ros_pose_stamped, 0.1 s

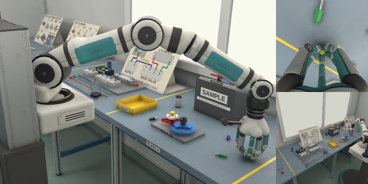R 567 -485 17, -1 0 -100, 98 -21 -1, 14, tips 0 -13 146, 13 -4 147, 9 12 146, -9 13 146, -14 -4 146. Base. Camera -332 -980 590, 58 74 -34, 79 -62 1
pose: {position: {x: 0.5673, y: -0.4847, z: 0.0173}, orientation: {x: -0.778, y: -0.629, z: 0.002, w: 0.002}}
gripper: {position: 0.0138}
thumb: {thumb_x: 0.0000, thumb_y: -0.0134, thumb_z: 0.1463}
index: {index_x: 0.0131, index_y: -0.0042, index_z: 0.1465}
middle: {middle_x: 0.0091, middle_y: 0.0123, middle_z: 0.1458}
ring: {ring_x: -0.0094, ring_y: 0.0130, ring_z: 0.1464}
little: {little_x: -0.0140, little_y: -0.0044, little_z: 0.1465}
base: {forward: 0.0000, left: 0.0000, turn_left: 0.000}

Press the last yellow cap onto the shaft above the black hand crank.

pose: {position: {x: 0.5667, y: -0.4807, z: 0.0468}, orientation: {x: -0.772, y: -0.635, z: -0.003, w: -0.023}}
gripper: {position: 0.0003}
thumb: {thumb_x: 0.0000, thumb_y: -0.0017, thumb_z: 0.1397}
index: {index_x: -0.0028, index_y: 0.0007, index_z: 0.1366}
middle: {middle_x: -0.0005, middle_y: -0.0006, middle_z: 0.1369}
ring: {ring_x: 0.0010, ring_y: -0.0022, ring_z: 0.1359}
little: {little_x: 0.0028, little_y: 0.0012, little_z: 0.1364}
base: {forward: 0.0000, left: 0.0001, turn_left: 0.000}
